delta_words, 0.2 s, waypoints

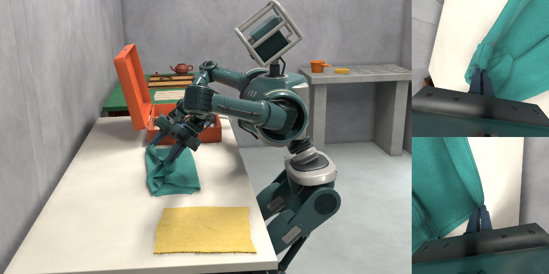R -244 648 1952, -68 73 -7, -72 -68 -9, 4. L -148 610 1645, -60 75 -29, 63 66 41, 3. Base. Camera 688, -1 31 95, 100 3 0

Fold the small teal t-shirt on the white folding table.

R right 4 down 7 tipaway 0 open 2 L right 11 down 20 away 2 tipaway 0 close 3 B500500500
